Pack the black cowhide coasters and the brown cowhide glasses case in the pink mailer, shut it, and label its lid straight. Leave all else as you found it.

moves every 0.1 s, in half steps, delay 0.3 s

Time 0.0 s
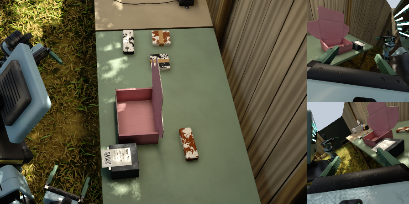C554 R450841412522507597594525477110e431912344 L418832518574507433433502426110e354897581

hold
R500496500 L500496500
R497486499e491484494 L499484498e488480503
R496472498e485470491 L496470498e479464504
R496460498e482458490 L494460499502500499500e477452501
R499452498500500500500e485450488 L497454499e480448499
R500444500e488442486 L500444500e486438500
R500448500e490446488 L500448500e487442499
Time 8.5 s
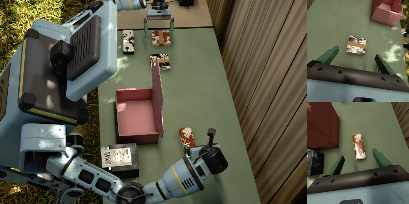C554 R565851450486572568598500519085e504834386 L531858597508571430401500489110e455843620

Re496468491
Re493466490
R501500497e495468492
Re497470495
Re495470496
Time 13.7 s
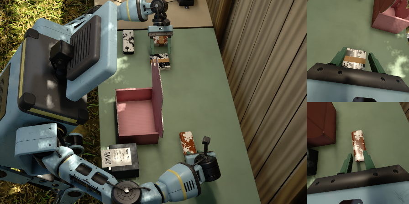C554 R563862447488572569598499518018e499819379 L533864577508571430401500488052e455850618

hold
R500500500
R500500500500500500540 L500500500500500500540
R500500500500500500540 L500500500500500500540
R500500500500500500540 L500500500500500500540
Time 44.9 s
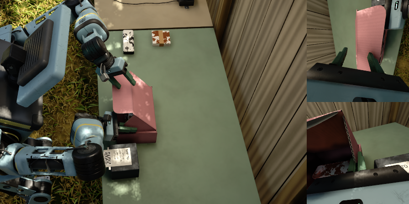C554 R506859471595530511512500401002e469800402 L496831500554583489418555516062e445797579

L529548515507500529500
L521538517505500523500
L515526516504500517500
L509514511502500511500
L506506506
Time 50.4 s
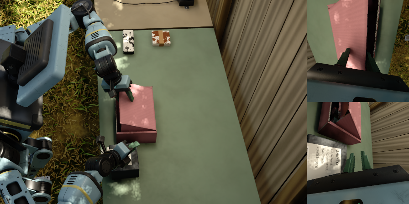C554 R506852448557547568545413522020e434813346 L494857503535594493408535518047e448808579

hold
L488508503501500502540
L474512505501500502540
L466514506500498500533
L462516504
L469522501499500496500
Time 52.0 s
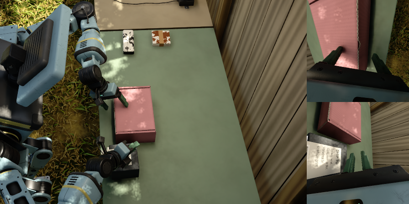C554 R506852448557547568545413522020e434813346 L484871503547588492413547516091e447815584

L498482501
L496464501
L493452500e492466503
L493442500
R500500500 L494438502
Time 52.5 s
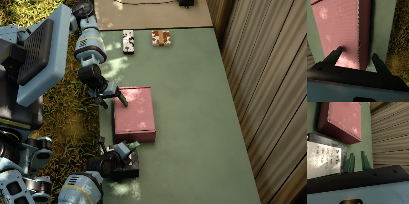C554 R506852448557547568545413522020e434813346 L484867504546588492413547516090e446813584

R501498502499500498500 L497436502
L498440501
L500454500
L500472500
L500488500
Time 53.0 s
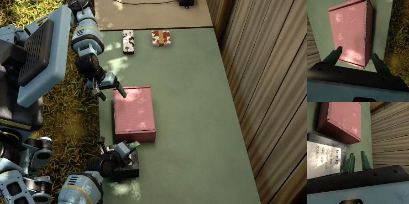C554 R506852448557547568544413523020e434814346 L483851504546588492413547516090e444804585

hold
hold
hold
B498502497
B494507488
B487515475
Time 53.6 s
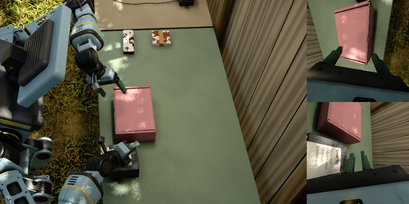C554 R506852448557547568544413523020e434814346 L483847504546588492413547516090e443802584

B481523462
B476529452
B473532447
B472534444
B473533445
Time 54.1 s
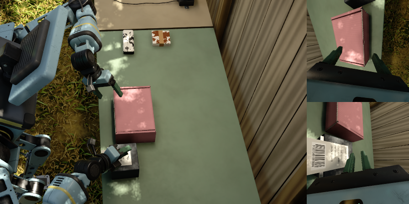C554 R494852441564547561546413518020e411814348 L476847499545588487415547525090e446802583

B475530450
B479525458
B485518469
B491510482
hold
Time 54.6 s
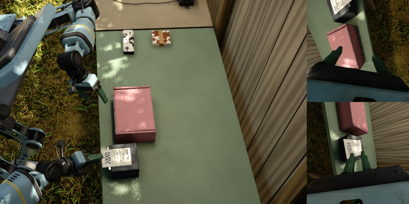C554 R469852433574547548549413509020e371814356 L463847493542588478422547540090e450802581

hold
hold
R500500500
hold
hold
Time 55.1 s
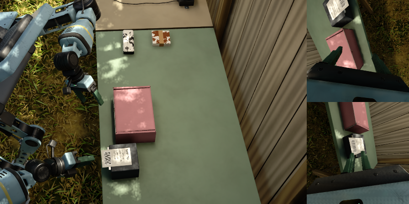C554 R465852431576547546549413507020e364814358 L461847492541588477423547543090e450802581

hold
R500500500500500500535
hold
hold
hold
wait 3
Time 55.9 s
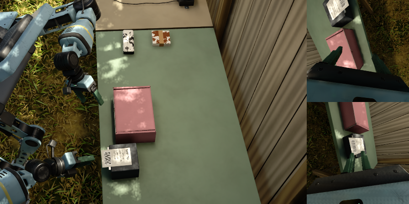C554 R465852432576547546549413507025e364814358 L461847492541588477423547543090e450802581

hold
hold
R502506503
R508514509
R516526518
R523536523500502500500
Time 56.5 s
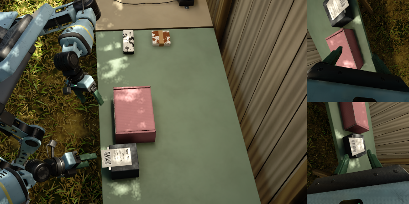C554 R465852432576547546549413507055e365814358 L461847492541588477423547543090e450802581

R526534526
R530528524
R529522519
R528518517
R523514514
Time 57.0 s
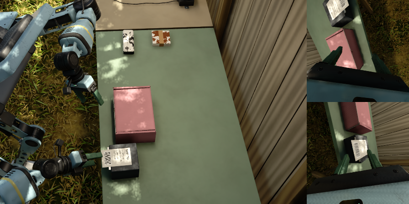C554 R472860438576547545549413507055e375818361 L461847492541588477423547543090e450802581

R519512511
R512508507
hold
hold
R502500499500500500493
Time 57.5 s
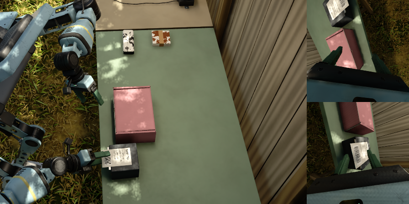C554 R477864441576547545549413507055e382821364 L461847492541588477423547543090e450802581

R504502499
R506502501500500500493
R503502501500500500493
R500500500500500500493
R500500500500500500493
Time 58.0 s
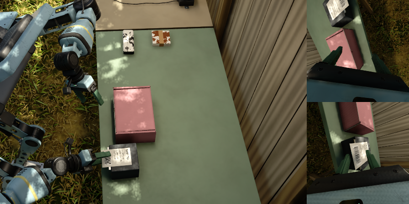C554 R478864441576547545549413507044e382821364 L461847492541588477423547543090e450802581

R500500500500500500493
R500500500500500500493
R500500500500500500493
R500500500500500500493
R500500500500500500493
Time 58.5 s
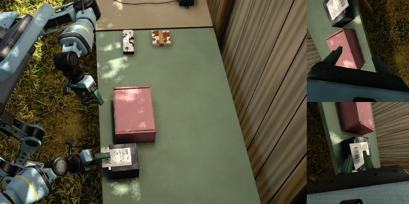C554 R478864441576547545549413507027e382821364 L461847492541588477423547543090e450802581

R500500500500500500493
R500500500500500500494
R500500500500500500495
R500500500500500500497
R500500500500500500497
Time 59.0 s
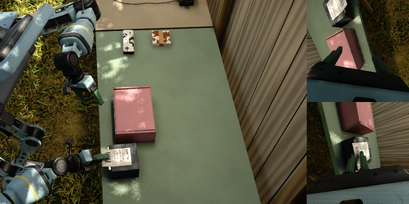C554 R478864441576547545549413507009e382821364 L461847492541588477423547543090e450802581

hold
hold
hold
L507500503497498502460
L514502507492496505460
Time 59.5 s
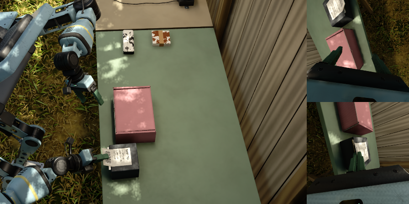C554 R479863441577546545548413506000e382822364 L461847492541588477423547543090e450802581

L529504515485492510460
R497506499 L541506519480488513460
R500496500e505478504 L550506525474484515460
R503482501 L552506525470484517460
R506458501 L554506527470484517500
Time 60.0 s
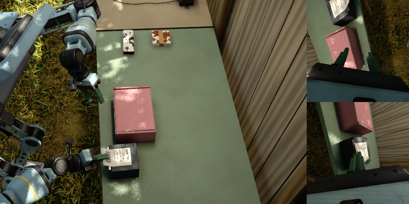C554 R479863441577545545548413506000e382822364 L467848495537588470418546534040e450807588

R508442502 L554506527470484517500
R509428503 L554506527470484517500
R510424515 L556506528472484519500
R517444548e536460529 L556504528472484519500
R526470581500502500500e565478544 L555504526470484517500
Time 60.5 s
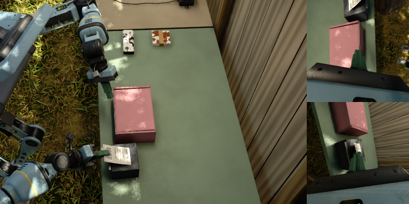C554 R480851442576547545549413506000e382811365 L481849502529583452408537508000e446818601

R531488599e580494553 L556506528470484517500e486524526
R532496603500502500500e582504559 L555506529470484517500
R531494602e576500565 L554502527472484516500
R529498603e573502572 L555504526472484516500
R531498602500502500500e568504575 L552504525472484516500
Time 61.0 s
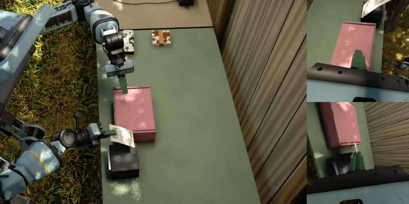C554 R487843463576547544550414506000e399806377 L497851509525571435403520485000e442825609

R531498602e564500583 L547500524475486514500
R528502601499502498500e557500587 L533504517483490511500
R525504593e548508581 L522500507490494507500
R512530562e533522555 L510504493495498503500
R498554525 L505508478
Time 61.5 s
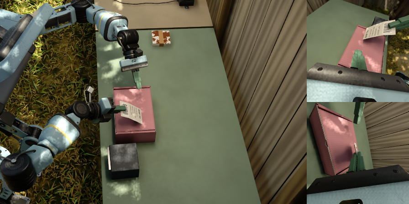C554 R495843491577547543550414506000e417806399 L509852516525559423405502470000e440831610

R489562505 L503516457
R486556500 L505520442
R487544499 L506526436
R492532498 L507528441
R496516498 L504524459
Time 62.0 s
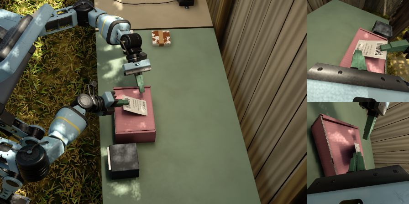C554 R494855499577547543550413506000e422815406 L511854508525558422405500469000e444833605

L502520482
R500500500 L501512494
L499506498
hold
hold
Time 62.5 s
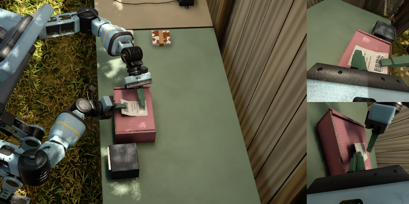C554 R493859499577547543550413506000e422819405 L513860499525558422405500469000e447836598

L500504500
L498510501
L498512501
L498510501
L499506498
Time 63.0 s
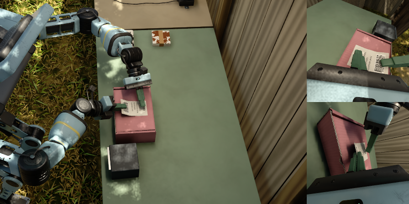C554 R493859499577547543550413506000e422819405 L512862499525558422405500469000e447836598

hold
L500504500
hold
R500500500500500500512
hold
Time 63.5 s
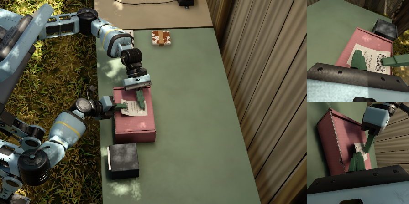C554 R493859499577547543550413506000e422819405 L512863499525557422405500469000e447837599

hold
hold
hold
hold
R499500498
R492500498e498494497
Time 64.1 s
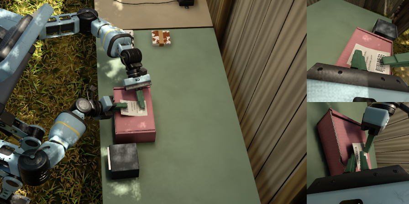C554 R493859499577547543550413506012e422819405 L512863499525557422405500469000e447837599

R482498498e497492495
R465494494e492494484
R455486489e487490477 L499502498
R463462476e480470470 L492496498
R476440463 L482490498
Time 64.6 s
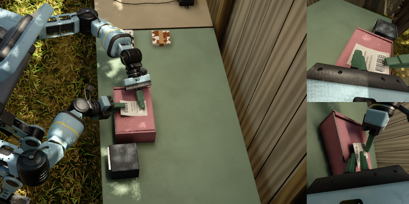C554 R489859498577547543550413506012e421818403 L512863499525557422405500469000e447837599

R484436460 L467490497
R490444466501500502500 L453498495
R495460474 L463508495
R497476485 L480514499
R500490493 L493512500
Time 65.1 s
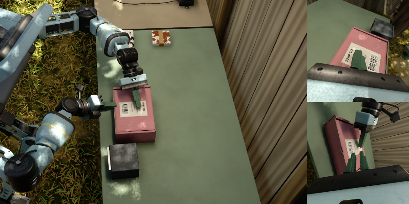C554 R482845490577547543550413505012e414808394 L505861498525558422405500469000e445835602

hold
R500500500 L500506500
hold
L500504500
L493498500
L484490498
L466490496e494486513
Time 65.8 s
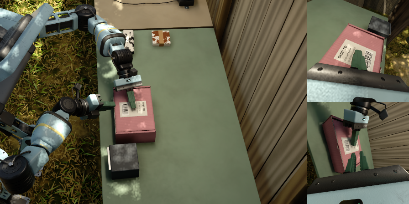C554 R482842487577547543550414505012e412806392 L502863498525557422405500469000e444836603

L453498495e490486521
L462508496
L482514498
L494514499500500500500
hold
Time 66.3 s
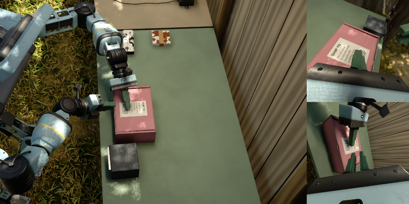C554 R482842487577547543550414505012e412806392 L495862497525557422405500469000e443834607

hold
hold
R503498491498500501540 L500496500501500502540
R506494480498500501540e487486487 L499482503501500502540
R508490461496498505540e476476478 L495460515500500500540
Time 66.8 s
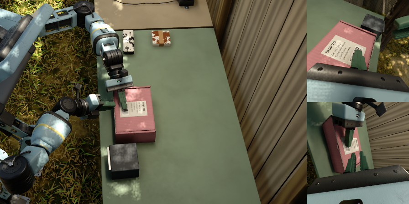C554 R482842487577547543550414505012e412806392 L493863497525557422405500469000e442834607

R509488444494498509531e467470471 L486446533502500499540
R511482429493496512500e458464468 L475448557502500499534
R512480420492496513500 L467456574500500500500
R513478425492496513500 L465460582
R512482437492496510500 L464460581
